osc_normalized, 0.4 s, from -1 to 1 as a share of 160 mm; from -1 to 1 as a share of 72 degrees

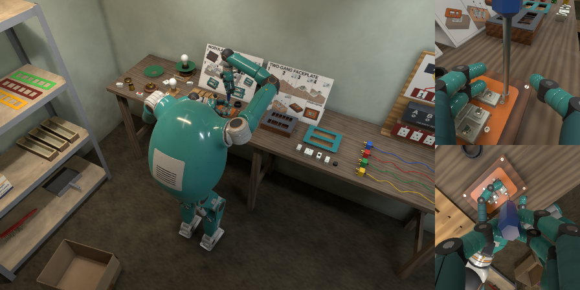R 439 37 1042, 2 -3 -100, -57 -82 1, 12, tips 0 -14 145, 12 19 146, -12 11 145. L 440 28 893, 40 -85 -34, -91 -42 -1, 51, tips 0 35 145, 12 -33 147, -12 -33 147. Base. Camera -872 -680 2171, 58 35 -73, 51 -86 0

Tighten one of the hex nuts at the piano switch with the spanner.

[-0.008, 0.014, 0.000, 0.008, 0.004, 0.002, 0.99, 0.000, 0.000, 0.000, 0.000, 0.000, 0.000, 0.000, 0.000, 0.000, 0.000, 0.000, 0.000, 0.000, 0.000, 0.000, 0.21, 0.000, 0.000, 0.000, 0.000, 0.000, 0.000, 0.000, 0.000, 0.000, 0.000, 0.000, 0.000]
